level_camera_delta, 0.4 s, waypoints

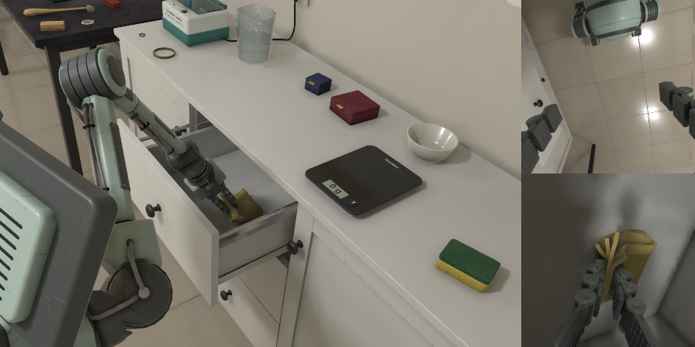R -27 875 978, 42 85 31, 69 -52 50, 9. L -412 449 576, 0 100 0, -82 0 -58, 116. Camera 1490, 4 62 79, 100 -6 0

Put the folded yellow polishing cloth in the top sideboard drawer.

R490499493493500509525 L500500500
